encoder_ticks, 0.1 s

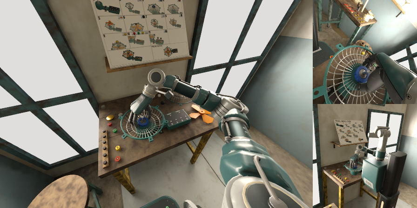R joints 68 47 -60 103 110 -85 -51, 411 -82 95, -1 0 -100, -27 96 0, 58, tips 15 10 124, 24 83 125, 6 83 125, -10 40 66, -22 39 59. Torso joints 561. Base. Head -21 43. Camera 70 -33 498, 71 -26 -66, -36 -93 -2
2819,2581,1366,3219,3297,1079,1467,58,15,10,124,24,83,125,6,83,125,-10,40,66,-22,39,59,561,0,0,2048,1811,2543

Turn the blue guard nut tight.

2846,2483,1355,3106,3351,886,1189,49,15,15,124,24,78,125,6,78,125,-10,40,66,-21,39,59,561,0,0,2048,1811,2543
